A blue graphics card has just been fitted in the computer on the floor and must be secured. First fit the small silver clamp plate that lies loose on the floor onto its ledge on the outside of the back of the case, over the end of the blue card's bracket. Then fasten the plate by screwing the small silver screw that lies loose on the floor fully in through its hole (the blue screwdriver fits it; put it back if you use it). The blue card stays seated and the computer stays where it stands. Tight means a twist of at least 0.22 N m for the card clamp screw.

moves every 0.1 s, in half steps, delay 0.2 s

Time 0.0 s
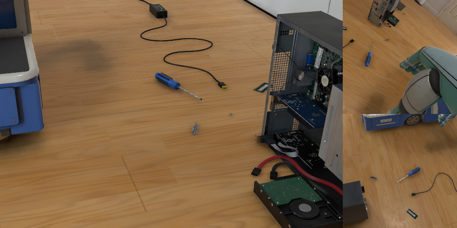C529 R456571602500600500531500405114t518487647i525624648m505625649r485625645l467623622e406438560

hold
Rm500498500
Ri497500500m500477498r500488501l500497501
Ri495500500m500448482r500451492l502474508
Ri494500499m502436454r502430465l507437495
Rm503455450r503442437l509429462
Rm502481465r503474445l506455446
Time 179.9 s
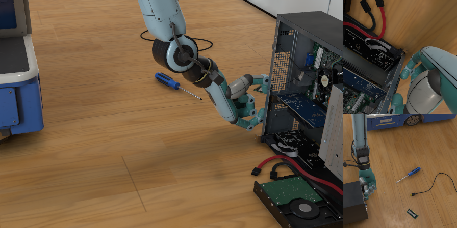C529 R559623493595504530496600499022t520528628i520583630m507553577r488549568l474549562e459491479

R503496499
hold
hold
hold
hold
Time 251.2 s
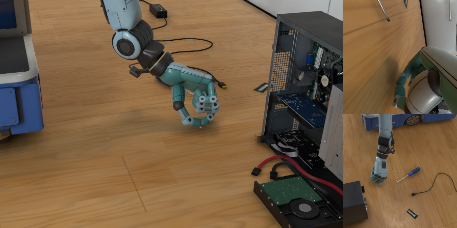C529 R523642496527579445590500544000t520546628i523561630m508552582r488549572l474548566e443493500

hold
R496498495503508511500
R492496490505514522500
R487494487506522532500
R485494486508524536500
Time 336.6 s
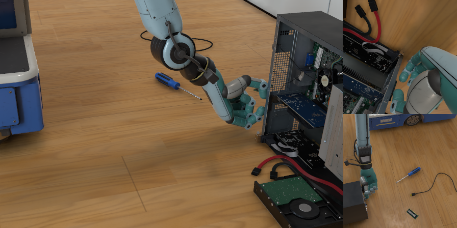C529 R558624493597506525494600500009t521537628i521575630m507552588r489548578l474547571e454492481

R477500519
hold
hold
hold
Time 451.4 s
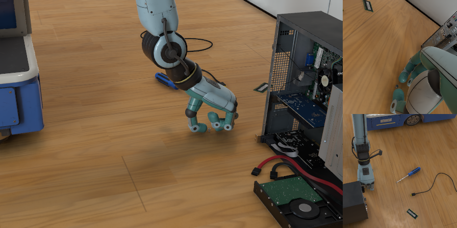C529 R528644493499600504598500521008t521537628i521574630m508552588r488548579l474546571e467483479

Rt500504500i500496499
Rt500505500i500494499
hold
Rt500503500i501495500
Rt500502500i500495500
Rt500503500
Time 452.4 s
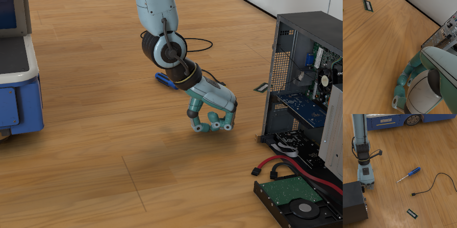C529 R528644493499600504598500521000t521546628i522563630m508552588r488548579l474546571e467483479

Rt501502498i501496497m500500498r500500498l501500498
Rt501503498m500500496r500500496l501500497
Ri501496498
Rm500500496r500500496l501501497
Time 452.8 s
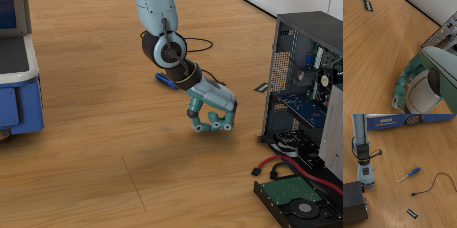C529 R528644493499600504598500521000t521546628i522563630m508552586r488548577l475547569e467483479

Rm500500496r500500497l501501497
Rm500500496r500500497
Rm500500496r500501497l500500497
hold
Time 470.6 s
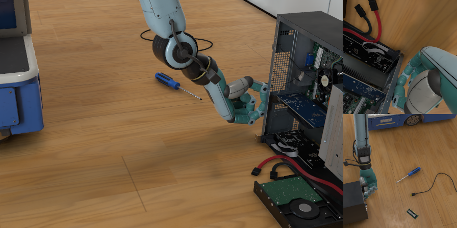C529 R559623492597507525493600502000t521545628i522563630m508551584r488549575l474547567e459490480

Rt500495500i499506500m499500502r500499502l500500502
Rt500492500i499509500r500500502
Rt500492500i499509500m500500503r500500502l500500502
Rt500496500m500500503r500500502
Rl501499501
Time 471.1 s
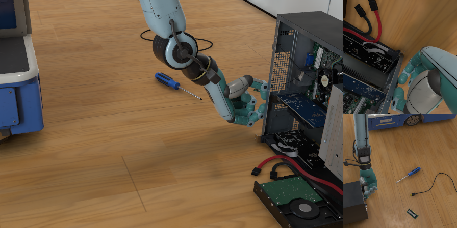C529 R559623492597507525493600502006t521538628i521572630m507551586r488549577l474547569e459490480

hold
Rl501499501
Rl500500501
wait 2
R492502505502506504500
R485506509506512509500
R480514513512518515500
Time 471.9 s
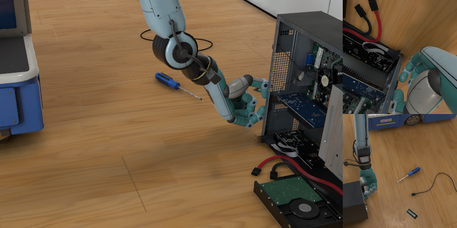C529 R559623492597507524493600502008t521537628i521574630m507551588r488548578l475546571e460490480

R483520513516522517500
R489524510516524517500
R496528507514522516500
R503526502510516511500
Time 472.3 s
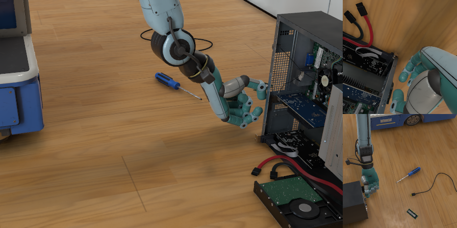C529 R556625494598512516486599509008t521537628i521574630m507551588r488548578l475546571e460488484

R509522496
R511514497502504504500
R509508496
hold
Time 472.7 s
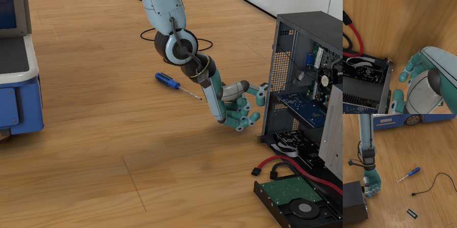C529 R557630494598517509482597515008t521537628i521574630m507551588r488548578l475546571e460491485

hold
hold
hold
hold
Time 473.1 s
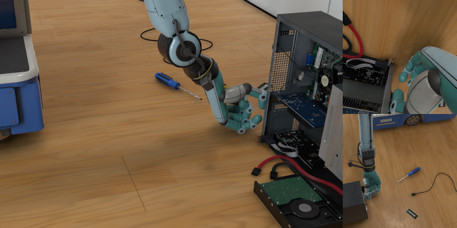C529 R558630493598518508481597515008t521537628i521574630m507551588r488548578l475546571e460492484

R500494500
R500490500
R500486500
R498486499
R498488499
hold
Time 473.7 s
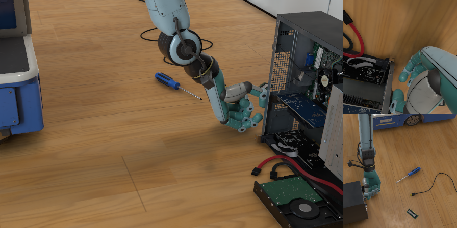C529 R558629493598518508481597515008t521537628i521574630m507551588r488548578l475546571e460490484

hold
R500500500
hold
hold
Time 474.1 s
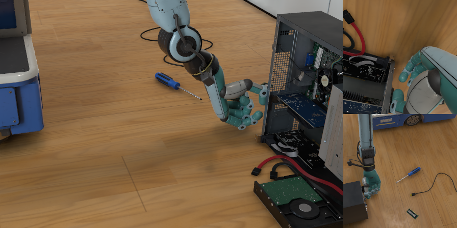C529 R558628493598518508481597515008t521537628i521574630m507551588r488548578l475546571e461489484

hold
hold
hold
R503498499
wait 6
R503498499
hold
hold
R503496499
R503494499
R503490499
R502486501t500499500
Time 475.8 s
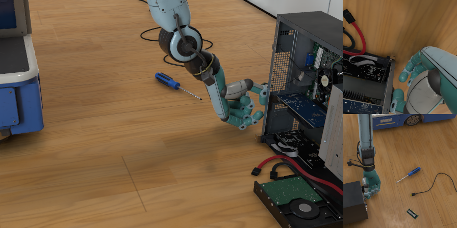C529 R558627493598518508481597515007t521538628i521574630m507551588r488548578l475546571e461489484

R499486502
R496488502
R492498502
R489510503
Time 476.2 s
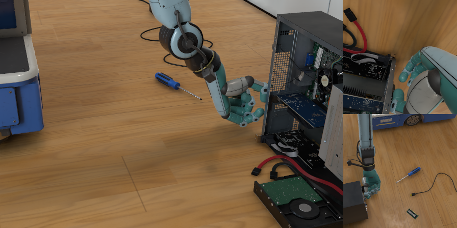C529 R558625493598518508481597515008t521537628i521574630m507551588r488548578l475546571e462486484

R492520502
R494526501
R500526500
R506522499
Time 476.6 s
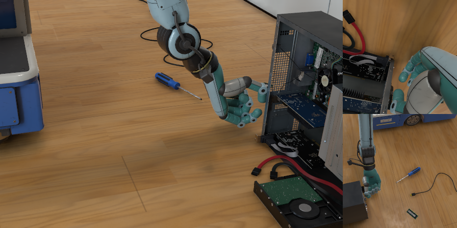C529 R557628493598518508481597515008t521537628i521574630m507551588r488548578l475546571e461488485

R508514498
R509504496
R507496497
R504488498
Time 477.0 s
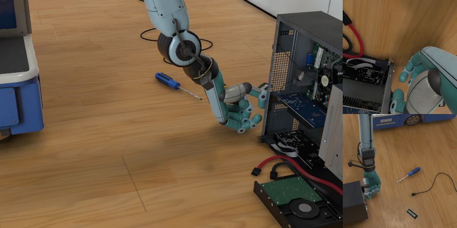C529 R558630493598518508481597515008t521537628i521574630m507551588r488548578l475546571e460492484

R503482499
R502478501
R502478501
R502478501t500499501
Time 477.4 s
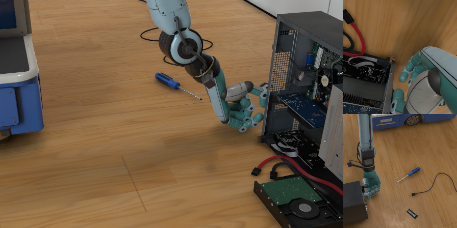C529 R558628493598518508481597515007t521538627i521574630m507551588r488548578l475546571e461490484

R500482500
R494488501
R492498502t500499501
R489510503
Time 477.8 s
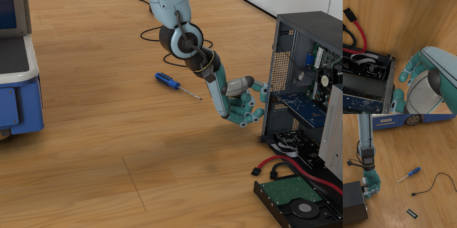C529 R558625493598518508481597515008t521538628i521574630m507551588r488548578l475546571e462486484

R492520502
R496524502
R500526500
R506522499
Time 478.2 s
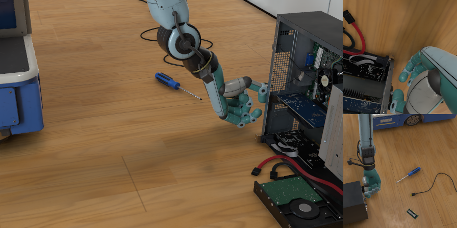C529 R557628493598518508481597515008t521537628i521574630m507551588r488548578l475546571e461488485

R508514498
R509504496
R508496498
R504488498
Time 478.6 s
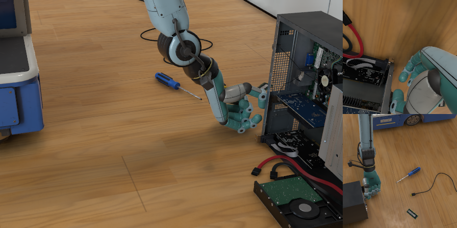C529 R558630493598518508481597515008t521537628i521574630m507551588r488548578l475546571e460492484

R503482499
R503478499
R503478499t500499500
R502478501
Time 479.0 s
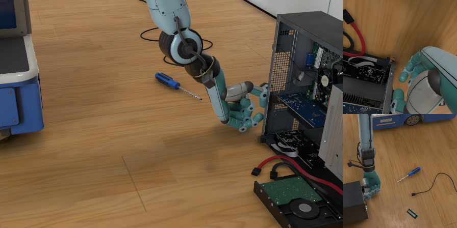C529 R558628493598518508481597515006t521539628i521574630m507551588r488548578l475546571e461490484

R500480500t500496501
R496488502
R492498502
R489508503t500498501
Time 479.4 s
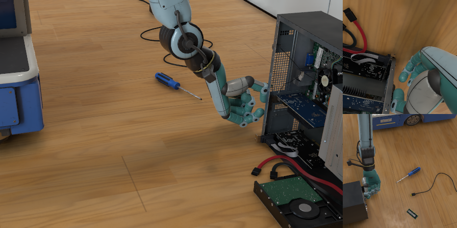C529 R558625493598518508481597515008t521537628i521574630m507551588r488548578l475546571e462486484

R491518504t500500501
R494524501t500501500
R500526500
R506522499
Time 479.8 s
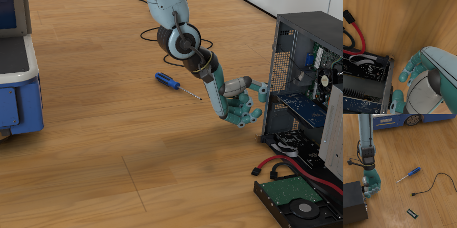C529 R557627494598518508481597515009t521536629i521574630m507551588r488548578l475546571e461488485

R508516498
R509506496
R507496497
R504488498
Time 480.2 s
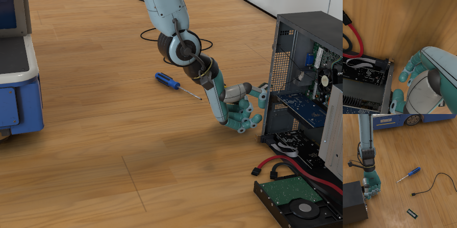C529 R558630493598518508481597515008t521537628i521574630m507551588r488548578l475546571e460492484

R503484499
R503484499
R502488501
hold
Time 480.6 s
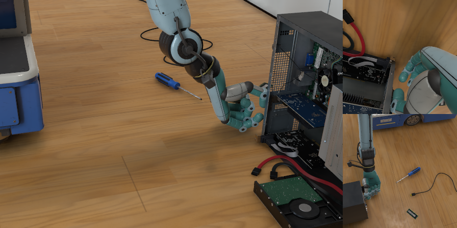C529 R558629493598518508481597515007t521538628i521574630m507551588r488548578l475546571e461490484

Rt500497501
Rt500496501
Rt499495501
Rt499494502
Rt499493502
